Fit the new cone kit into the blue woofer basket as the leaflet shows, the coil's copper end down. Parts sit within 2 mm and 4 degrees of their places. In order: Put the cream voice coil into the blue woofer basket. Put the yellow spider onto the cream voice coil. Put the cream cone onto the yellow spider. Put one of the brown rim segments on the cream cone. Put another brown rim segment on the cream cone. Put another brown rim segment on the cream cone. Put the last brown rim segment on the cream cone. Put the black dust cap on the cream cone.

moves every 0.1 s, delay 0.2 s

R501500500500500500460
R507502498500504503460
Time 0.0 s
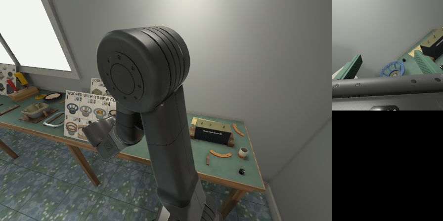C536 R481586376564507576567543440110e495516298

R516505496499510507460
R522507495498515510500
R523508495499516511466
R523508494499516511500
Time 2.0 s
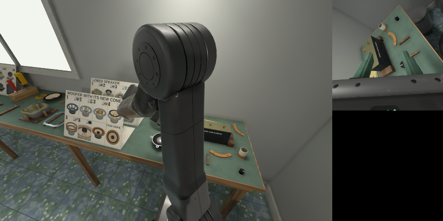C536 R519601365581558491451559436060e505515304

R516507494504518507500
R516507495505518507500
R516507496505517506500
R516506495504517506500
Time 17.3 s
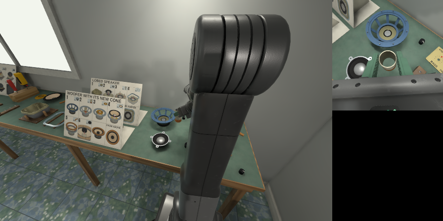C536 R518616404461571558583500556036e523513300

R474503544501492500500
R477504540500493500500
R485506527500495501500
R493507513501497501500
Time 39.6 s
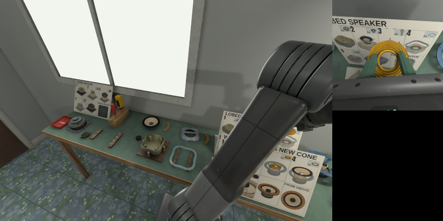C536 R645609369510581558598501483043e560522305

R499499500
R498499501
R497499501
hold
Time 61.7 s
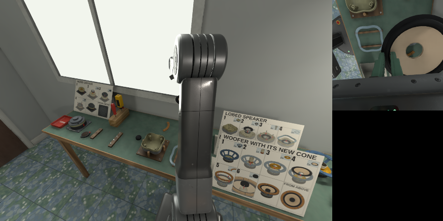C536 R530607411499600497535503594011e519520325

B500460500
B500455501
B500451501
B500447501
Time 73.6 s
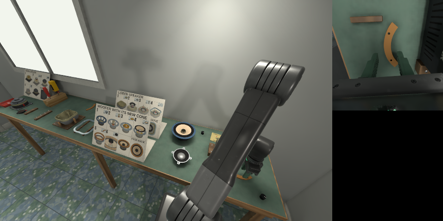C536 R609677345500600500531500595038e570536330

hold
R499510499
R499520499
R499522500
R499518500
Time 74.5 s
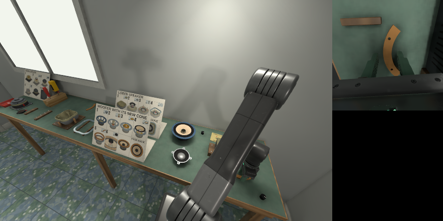C536 R608688346500600500531500595038e575543335

hold
R499499499500500500471
hold
hold
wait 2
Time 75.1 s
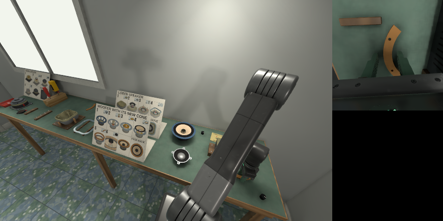C536 R608688345500600500531500595038e576543336

hold
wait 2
R499485500
R497469500
R491457500
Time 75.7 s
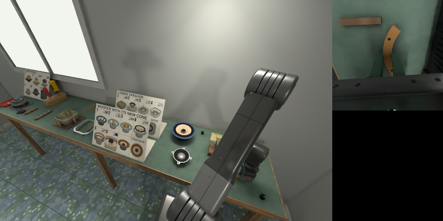C536 R608686345500600500531500595017e574542335

R485453500500501500500
R475456501
R464464501499501500500
R455475501
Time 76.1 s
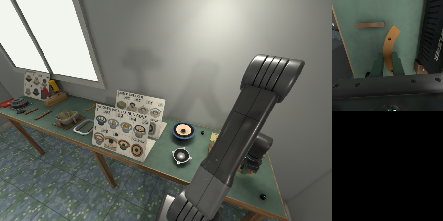C536 R602668346500600500532500595017e561529325

R451484502
R449492503500501501500
R448497506
R449500511
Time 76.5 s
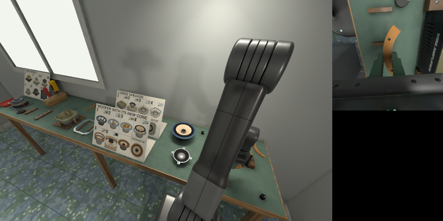C536 R585660347501600499533500595017e548522321

R450500517501501500500
R453500524
R456500530
R461500535500501501500
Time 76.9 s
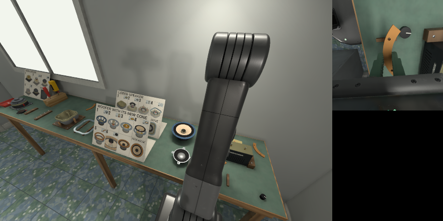C536 R562659354501600500534500594017e533519321

R465500539
R468500543
R471501545
R474501546500501500500
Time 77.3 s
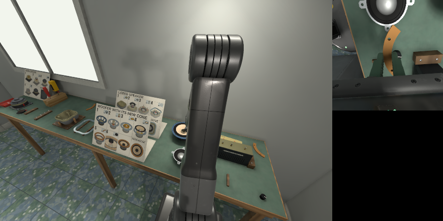C536 R546659370501600499535500594017e525521328

R475501547
R476502547501501501500
R476503546501501501500
R478506542
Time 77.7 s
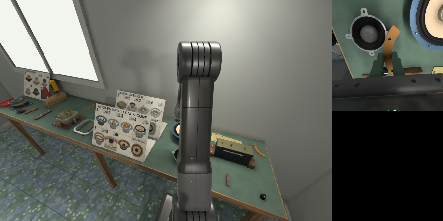C536 R537660388501600499536501593017e521525335

R480509537
R487511524
R495510510501501500500
R499506501
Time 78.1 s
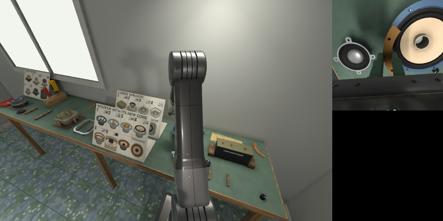C536 R528663405500600499537501593017e516532346

R500502499500500500500
hold
hold
hold
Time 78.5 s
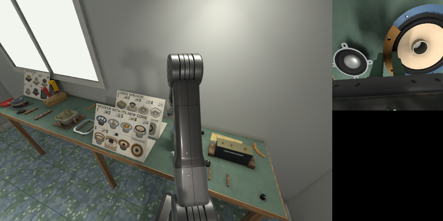C536 R527666407501600499537500593017e515535350

hold
R501499498
R502499498
hold
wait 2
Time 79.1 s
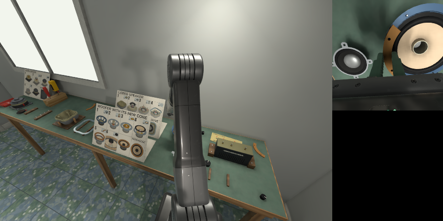C536 R527666406501600499537501593017e515535349

hold
R500501499
R500503499
R500504498
R500504498
R500504499
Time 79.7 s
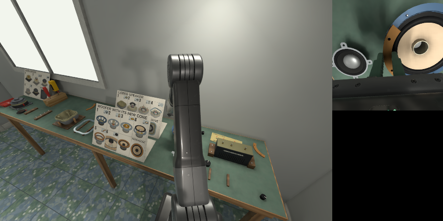C536 R527667406501600499537501593017e515536350

R500504499
R500504499
R500503499
hold
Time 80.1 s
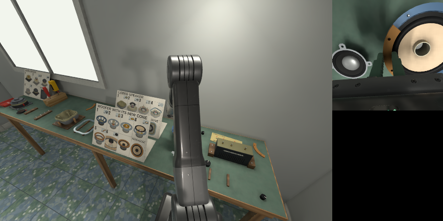C536 R527669406501600499537501593017e515537351

hold
R501500499500500500510
R501500499500500500508
hold
hold
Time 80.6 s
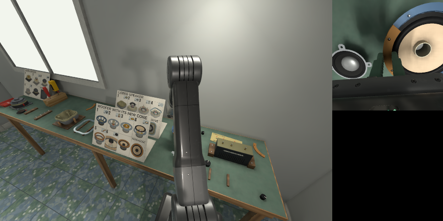C536 R527670406500600499537500593020e515537352

R501496499500501500500
R503483498501502501500
R509469497502504503500
R524464493502506505500
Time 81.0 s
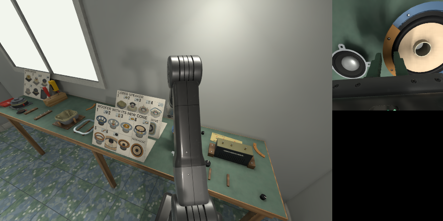C536 R528669406500600499538501592025e515537352

R538467490503507507514
R546474489504507508500
R549479488504508507500
R551483488503508506500
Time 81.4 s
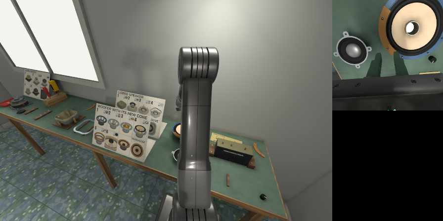C536 R539655403492600504546500589025e523529342

R552485488504508506500
R552487488504508507500
R553488488504508507500
R553489488505508506500
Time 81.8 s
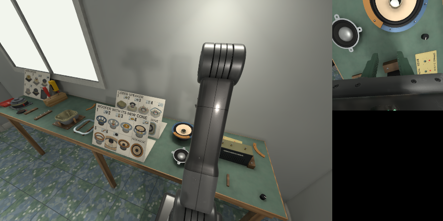C536 R561648399483598511556500583039e535526334

R552489487505508505500
R552488487505508505500
R553488488505508506500
R553488489505508506500
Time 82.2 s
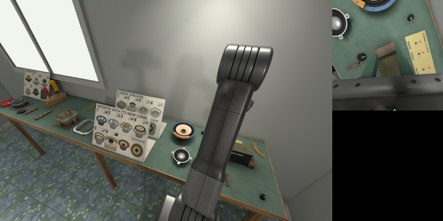C536 R587642393475594522567500574039e551527329

R552488489506508505500
R552488489506508505500
R553488488506508505500
R553489488506508504500
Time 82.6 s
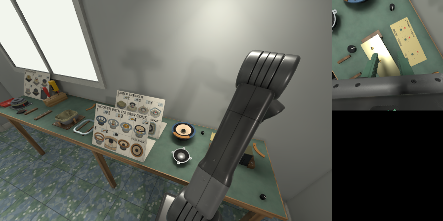C536 R607638389471590532574500567039e560529327

R553490489506508504500
R553494489507508504500
R552501489507509504500
R550510489507509504500
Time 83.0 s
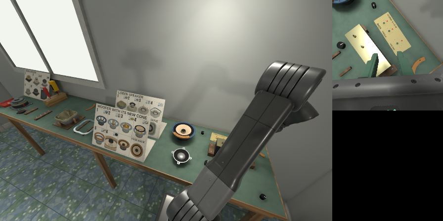C536 R633633384469584545583500556039e578537322

R547520490507508504500
R539533492507508504500
R529543495507508503500
R518549497508508502500
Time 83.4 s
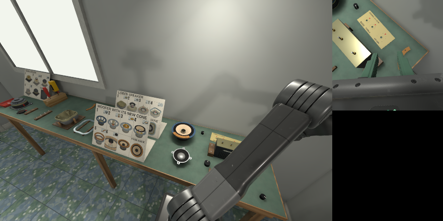C536 R651640380470578555588501547039e590546321

R510552499508509502500
R504552500507509503500
R501548501507507502500
R500536500505505501500
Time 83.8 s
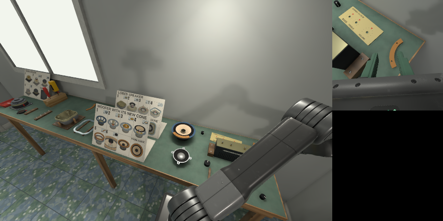C536 R659662379474570567593500536039e602560320

R499522499503504501500
R498509500
hold
hold
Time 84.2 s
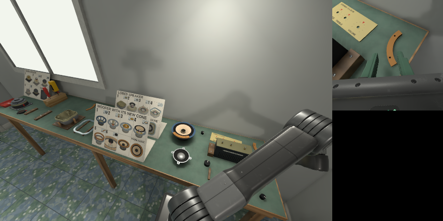C536 R659676379477564573596500529039e608569320

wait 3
R498499500
R497499500
hold
hold
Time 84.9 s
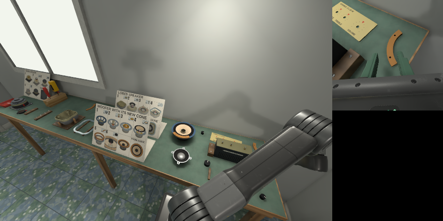C536 R659676380477564573596500529039e609570320

hold
R498507510
R497516520
R496521521
R496519516501501499500
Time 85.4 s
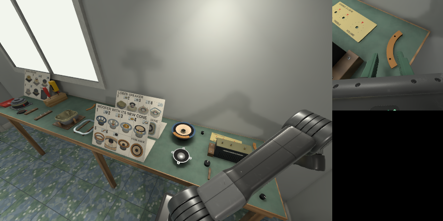C536 R659678383477564573596500529039e609571321

R496514510
R497508505
R499503501500500500500
hold
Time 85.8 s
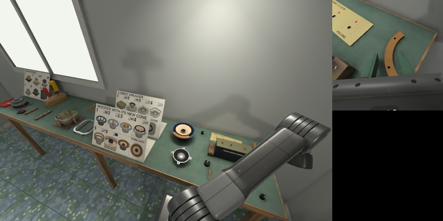C536 R657686389478564574596500529039e610577326

hold
R499499500500500500471
hold
hold
hold
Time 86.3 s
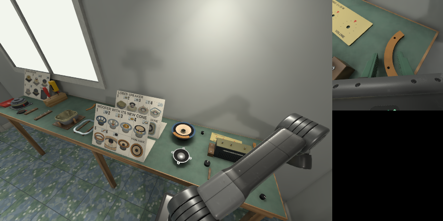C536 R657686389478564573596500529039e610578326

hold
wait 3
R499482499500501499500
R499465499500503499500
R496451499500505500500
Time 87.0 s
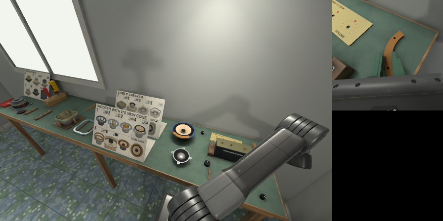C536 R657686389478564573596500529016e610578326

R492448499500505500500
R487445498500506500500
R482447497500506500500
R475450496500506500500
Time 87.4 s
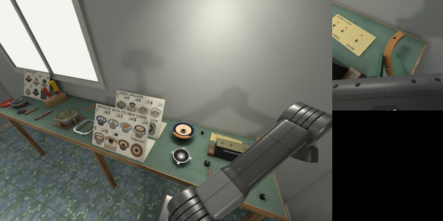C536 R656668389483564575597499523016e603563324

R469454495500506500500
R463459494500506500500
R458464493500506500500
R454469493500506499500
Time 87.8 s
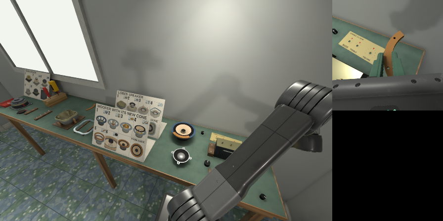C536 R645645387491564576599499512016e584539317

R452473492500506499500
R450477491500506500500
R449480491500506500500
R448481491500506500500
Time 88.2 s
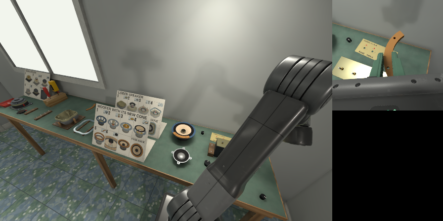C536 R625633384500564577600498502016e564525311

R450481492500506500500
R459485493500505500500
R471489495500503500500
R485495497
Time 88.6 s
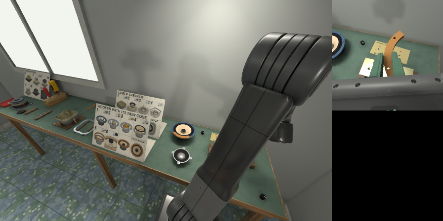C536 R607625381506564577600498494016e549517304

R495498499
hold
hold
hold
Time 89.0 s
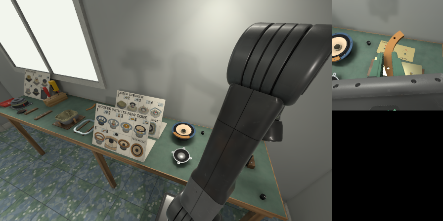C536 R599623380508564576600498491016e541515300

hold
R500500500
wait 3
B500502500
B500509500
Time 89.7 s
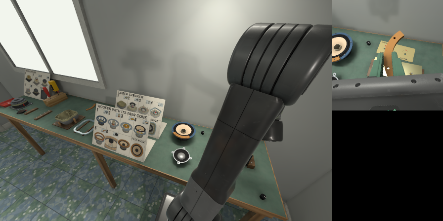C536 R599623380508564576600498491016e542515300

B500520499
B500531499
B500540499
B500548499
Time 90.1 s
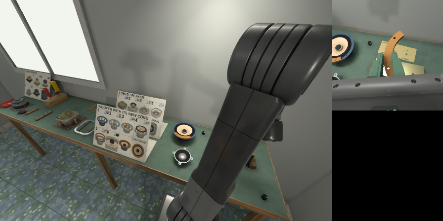C536 R599623380508564576600498491016e539515301

B500555498
B499561498
B499565498
B500568498
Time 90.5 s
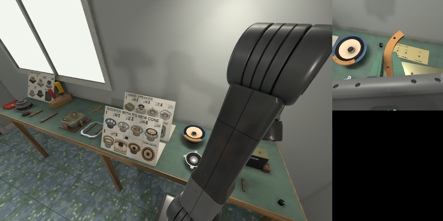C536 R599623380508564576600498491016e538515301

B500568498
B500567498
B500565498
B500561498
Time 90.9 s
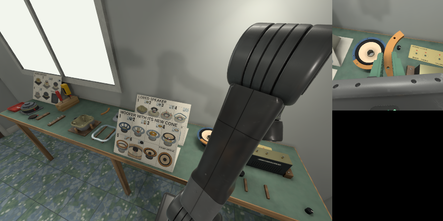C536 R599623380508564576600498491016e542515300

B500556498
B500548498
B500540499
B499530499
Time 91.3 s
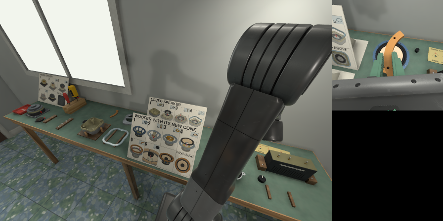C536 R599623380508564576600498491016e542515300

B499521500
B500510500
hold
hold
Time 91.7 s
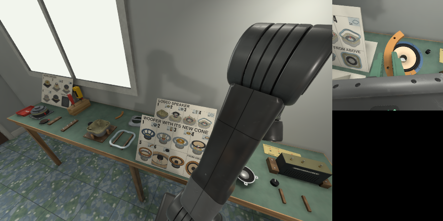C536 R599623380508564576600498491016e542515300

hold
hold
R499518509
R499538519
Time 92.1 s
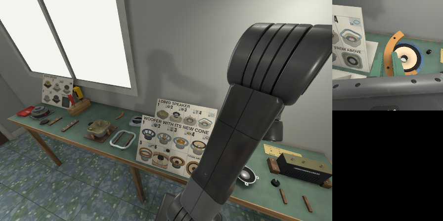C536 R599623380508564576600498491016e541515300

R500547524
R500545523
R499545521
R499545521500500499500
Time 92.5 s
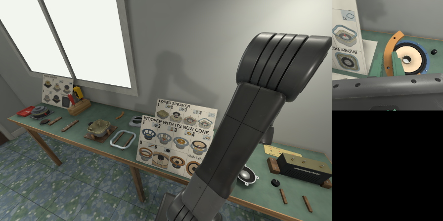C536 R599638388508564576600498491016e555522314

R500543519
R499539516
R499528509500500500500
R499516503
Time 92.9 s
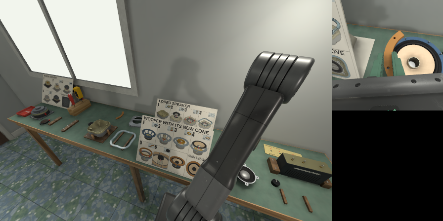C536 R599655396509565576600497491016e566531325

R499506500
hold
hold
hold
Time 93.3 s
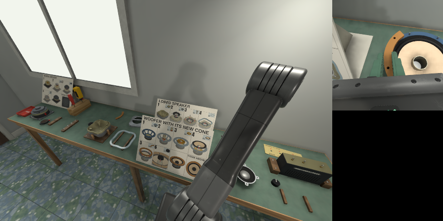C536 R599664398509565576600497491016e572537330

R499500499
R499501499500500501500
R499503499
R499504499
R499504499
